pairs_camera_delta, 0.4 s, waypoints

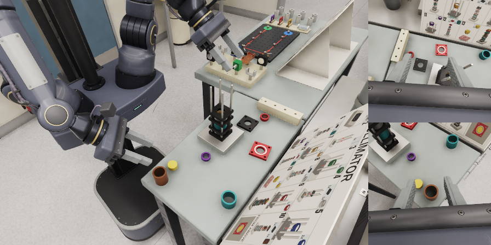R -94 74 620, 79 40 46, 4 72 -70, 48. L 134 -171 666, 65 73 21, -54 64 -55, 62. Base. Camera 630, -9 -69 -72

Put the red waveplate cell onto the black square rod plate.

R: position x=+0 y=+0 z=+0 rotation rx=+0.0 ry=+0.6 rz=+0.0 | L: position x=+99 y=-14 z=+4 rotation rx=-3.2 ry=-5.7 rz=-12.3 grip=-25 | base forward=+0 left=-1 turn_left=+0.0
